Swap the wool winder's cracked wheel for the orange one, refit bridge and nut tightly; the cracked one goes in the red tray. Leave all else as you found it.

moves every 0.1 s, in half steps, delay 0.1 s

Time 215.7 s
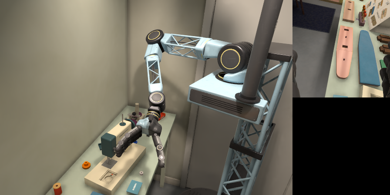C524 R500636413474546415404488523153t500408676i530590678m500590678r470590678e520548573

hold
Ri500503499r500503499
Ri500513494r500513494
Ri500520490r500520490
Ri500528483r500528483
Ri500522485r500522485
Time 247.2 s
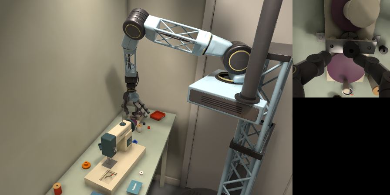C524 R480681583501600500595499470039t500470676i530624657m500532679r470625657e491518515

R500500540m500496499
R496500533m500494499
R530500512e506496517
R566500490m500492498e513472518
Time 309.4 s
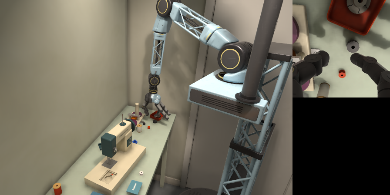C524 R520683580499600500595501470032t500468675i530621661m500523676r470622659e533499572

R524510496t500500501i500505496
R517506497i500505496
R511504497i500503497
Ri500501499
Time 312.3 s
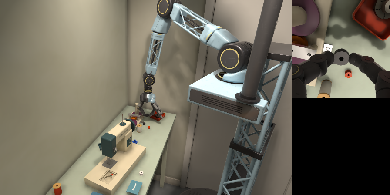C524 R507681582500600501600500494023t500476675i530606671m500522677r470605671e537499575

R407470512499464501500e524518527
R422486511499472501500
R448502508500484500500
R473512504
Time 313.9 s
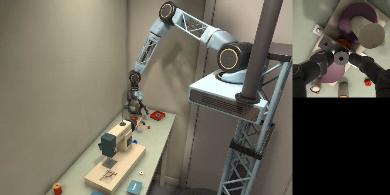C524 R485681585500600500598500522023t500476675i530602674m500522677r470599675e539508581

hold
R500500500500530500500t500516494i500507496m500475490r500501499
R500500500500560500500t500528488i500508495m500459479r500502498
R500498500500578500500t500536482m500449469r500501499e470484471
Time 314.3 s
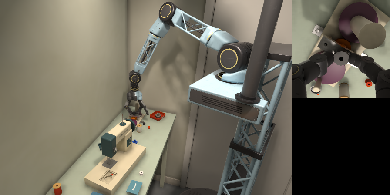C524 R485681585500600500599500515023t500476675i530603674m500522677r470599675e539508581

R500498500500578500500t500536481i500504498m500449468r500498501
R500500500500578500500t500536481r500495502e469488469
R500498500500576500500i500499500
R500498500500576500500i500497502e481496482
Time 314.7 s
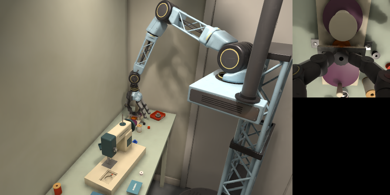C524 R485681585500600500592500462022t500477675i530608670m500521677r470598675e533506575

R500498500500572500500t500528487m500459478
R501498501500546500500t500510497i500499500m500485495r500501500
R500498500500518500500t500499500i500502499m500499500e501500501
Rm500500499
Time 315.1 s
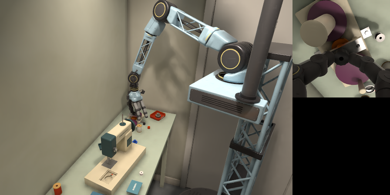C524 R485681585500600500566500424022t500476675i530606672m500522677r470595676e529505572

Rt500499500m500500499
hold
R501500499t500498500m500501500
Rt500494499i500505496m500505500r500510495
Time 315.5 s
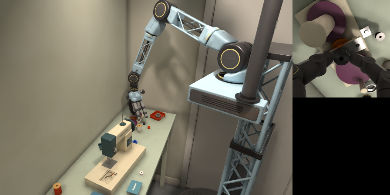C524 R485681585500600500565500424027t500474676i530609670m500524677r470596676e530505573

Rt500493500i500509493m500506501r500517490
Rt500495500m500504501r500520487
R500500500500496500500t500498501i500509493r500516489
R500500500500470500500r500512491
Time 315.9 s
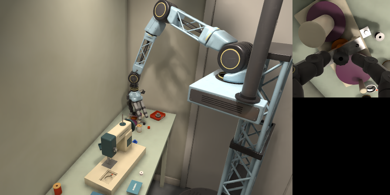C524 R485681585500600500565500424038t500468675i530612668m500529678r470611667e530505573

R500500500500440500500r500508494
R501500501500424500500i500505496
R499500499500426500500i500505496e526510525
R494500483500452500500i500505496r500501499
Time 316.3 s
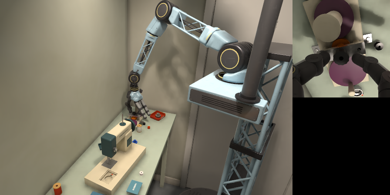C524 R485681585500600500586500450039t500468676i530616665m500530678r470623658e534506577

R493500468500480500500i500505496
R511500463i500505496
R532500476i500505496
R527500501
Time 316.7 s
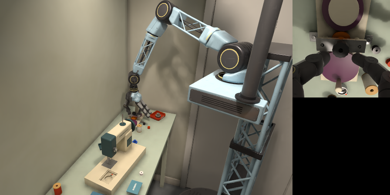C524 R485681580500600500595500470039t500468676i530621660m500529678r470624657e533506576

R503498525
R499500541t500503499i500502498
R509500545t500504499
R526500537
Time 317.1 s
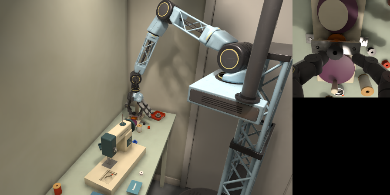C524 R487681584500600500595500470041t500465677i530623659m500529678r470624657e537506579

R527500527t500505499
R485500524t500506499
R439500522t500507498e492528506
R445500505500500500500t500503499
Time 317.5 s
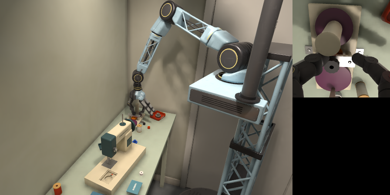C524 R489681589500600500595500470039t500467676i530623659m500530678r470624657e540507582

R481500482t500499500
R501500465
R493500459m500497499
R477500466
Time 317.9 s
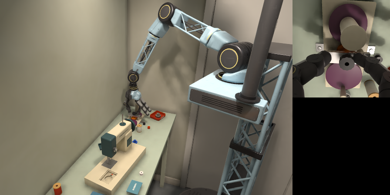C524 R483681588500600500595500470039t500470675i530623659m500532679r470624657e537509580

R477498475m500495499
R518498473
R561500473m500493498
R555500492m500497499
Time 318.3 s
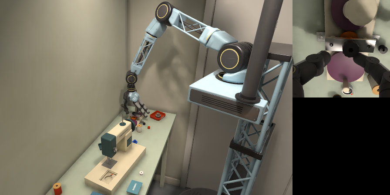C524 R481681581500600500595500470038t500469676i530623659m500530678r470624657e533508577

R516498518m500501500
R500500540
R510500547
R526500537t500503500
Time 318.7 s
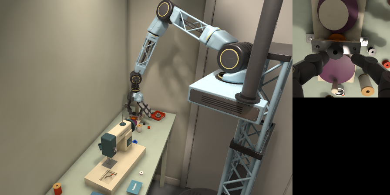C524 R487681582500600500595500470039t500466676i530623659m500529678r470624657e536506578

R527500527t500504499e520498514
R485502524t500505499e503514508
R439500522t500506499
R445500505t500503499
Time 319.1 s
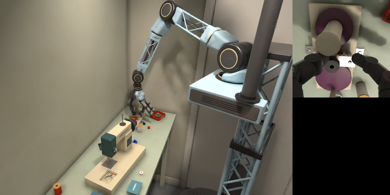C524 R489681589500600500595500470039t500467676i530623659m500529678r470624657e540507581

R481500482t500501500
R501500465t500499500m500498500
R493500459
R477502466m500497500
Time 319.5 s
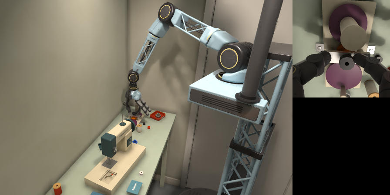C524 R483681586500600500595500470040t500469676i530623659m500532678r470624657e536509579

R477500475m500495499
R518498473m500494499
R559500471m500493498
R554500491m500497499
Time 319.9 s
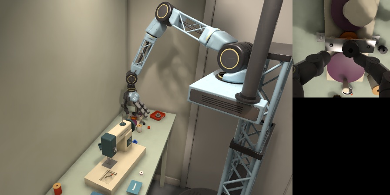C524 R481681581500600500595500470039t500469676i530623659m500531678r470624657e534508577

R517498517m500501500
R500500540
R510500547
R526500537t500503500
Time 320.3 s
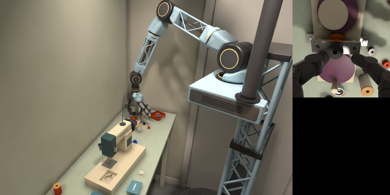C524 R487681582500600500595500470039t500466676i530623659m500529678r470624657e536506578

R530500527t500504499e518498513
R504502518t500505499
R475500514t500506499
R463500492t500505499
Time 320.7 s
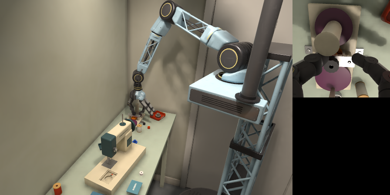C524 R490681589500600500595500470040t500466676i530623659m500529678r470624657e540506581

R476500473t500501500
R488500469t500499500
hold
hold
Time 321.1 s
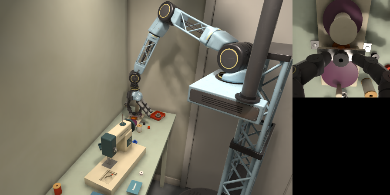C524 R485681585500600500595500470036t500470676i530623659m500529678r470624657e537508579

hold
hold
R496500482
R495502470
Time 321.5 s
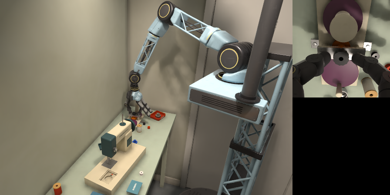C524 R485681585500600500595500470037t500469676i530623659m500529678r470624657e537507579

R512502465
R532500476
R525500500
R503500525
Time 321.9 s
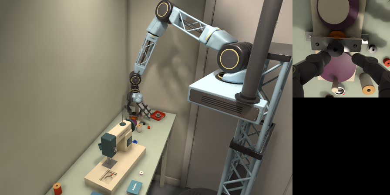C524 R487681579500600500595500470038t500468676i530623659m500529678r470624657e534505576

R500502542
R512500545t500504499
R526500537t500505499
R527500527t500506499
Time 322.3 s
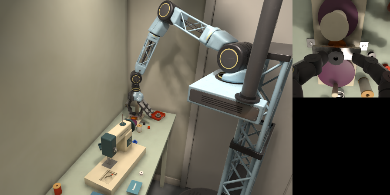C524 R488681585500600500595500470041t500465676i530623659m500529678r470624657e538507580

R485502524e504514510
R439500522t500506499e490528504
R442500505t500503499
R481500482t500499500
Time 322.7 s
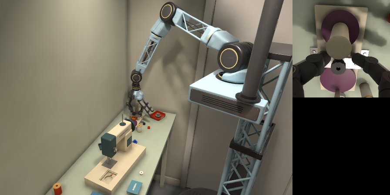C524 R485681590500600500595500470037t500470676i530623659m500529678r470624657e540509582

R503498466
R494498460
R477502466m500498500
R477500475m500496500
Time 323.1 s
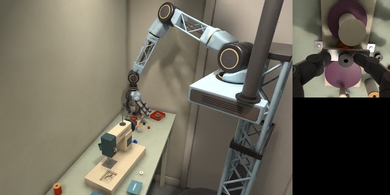C524 R483681586500600500595500470040t500469675i530623659m500533678r470624657e536509580

R518500473m500494499
R561498473m500492499
R554500491m500496499
R516498518m500500499
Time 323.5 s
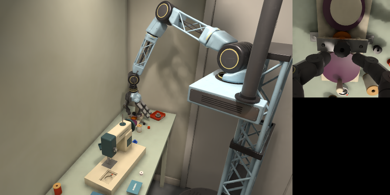C524 R486681580500600500595500470037t500469676i530623659m500529678r470624657e534506576

R503502540m500502500
R510500547
R526500537t500504499e521504518
R527500527t500505499e518498513
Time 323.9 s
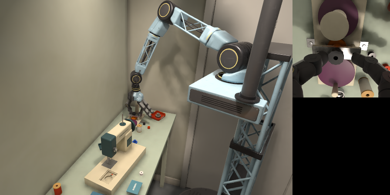C524 R488681585500600500595500470041t500465676i530623659m500529678r470624657e538507580

R485500524t500506499e509512511
R439500522t500506499e496532510
R443500506t500503500
R480502480t500499500
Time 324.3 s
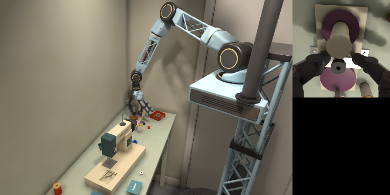C524 R486681590500600500595500470037t500469676i530623659m500529678r470624657e540509582

R503498466
R494498460m500498500
R478500468
R477500475m500496499
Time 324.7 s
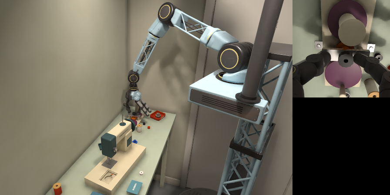C524 R483681586500600500595500470040t500469676i530623659m500532679r470624657e537509580

R518500473m500494499
R559500471m500493498
R554500491m500496499
R516498518m500501500
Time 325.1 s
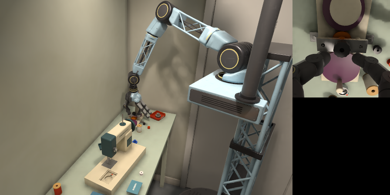C524 R486681580500600500595500470037t500468676i530623659m500529678r470624657e534506576

R502500541
R510500547t500504500
R526500537t500505499e523504520
R527500527
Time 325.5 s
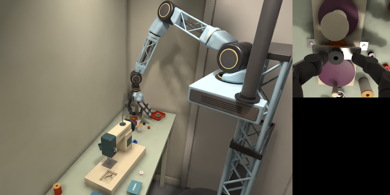C524 R488681585500600500595500470041t500465676i530623659m500529678r470624657e538507580

R485500524t500506499
R439500522t500506499
R443500506t500503499
R481500482t500499500
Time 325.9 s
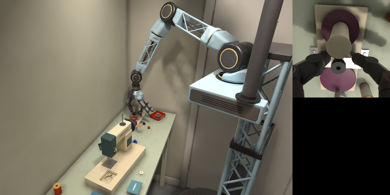C524 R486681590500600500595500470037t500470676i530623659m500530678r470624657e540510583

R503498466
R494498460m500498500
R477502466
R474502475
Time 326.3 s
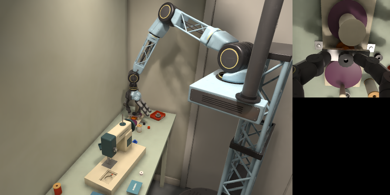C524 R483681586500600500595500470040t500469676i530623659m500533678r470624657e537509580

R498498482m500494499
R525498488m500492498
R534500508
R524500527m500499500e518496513
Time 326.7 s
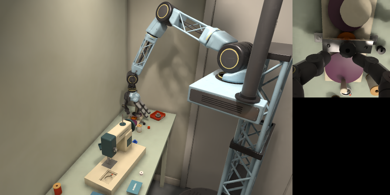C524 R482681582500600500595500469037t500469676i530623659m500529678r470624657e534508578

R513500527m500502500
R504500513
Rm500501500
hold
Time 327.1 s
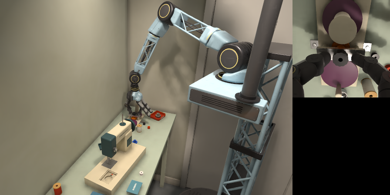C524 R485681585500600500595500470037t500469676i530623659m500529678r470624657e537508580

hold
R493500482
R491498463
R508498458
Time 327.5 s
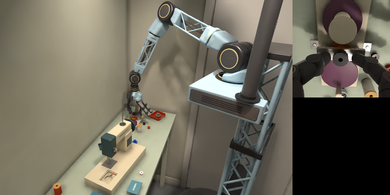C524 R485681585500600500595500469037t500469676i530623659m500529678r470624657e536508579

R529498473
R524500501
R503500525
R499502541
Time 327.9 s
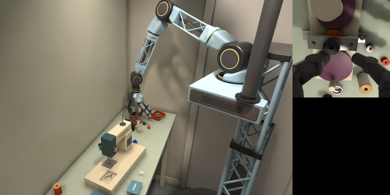C524 R488681579500600500595501470039t500467676i530623659m500529678r470624657e534505576

R510502544
R526500537
R529500528t500504499
R485500524t500505499
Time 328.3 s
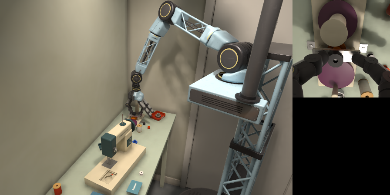C524 R489681586500600500595500470041t500465676i530623659m500529678r470624657e539507581

R439500522t500506499
R442500505t500503500
R481502482t500501500e479500485
R501500465t500499500e476486476
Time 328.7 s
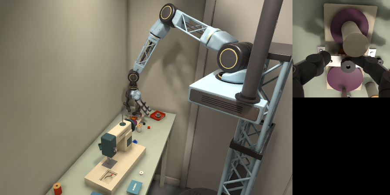C524 R482681590501600500595499470038t500469676i530623658m500531678r470624657e540511583

R493500459m500498500
R477502466m500497500
R477500475m500495500
R518498473m500493499
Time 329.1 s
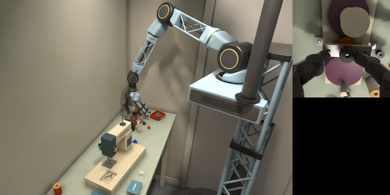C524 R481681584500600500595500470042t500469676i530623658m500534679r470624657e535509579

R561500470m500492499
R554500491m500496499
R517498520m500501500
R499500541
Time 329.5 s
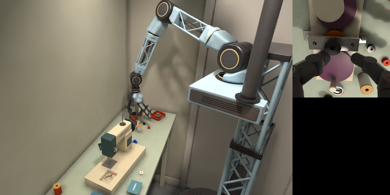C524 R488681579499600500595501470037t500467676i530623658m500527678r470624657e534505576

R509500545
R527500535t500503500
R529500528
R485502524t500505499e504514510
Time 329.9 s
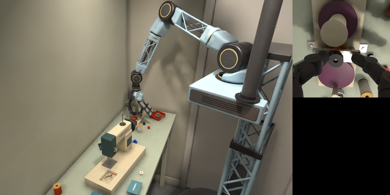C524 R489681586500600500595500470041t500465676i530623658m500529678r470624657e539507581

R439502522t500506499e490528504
R443500503t500503499
R481500482t500500499
R501498465t500499500
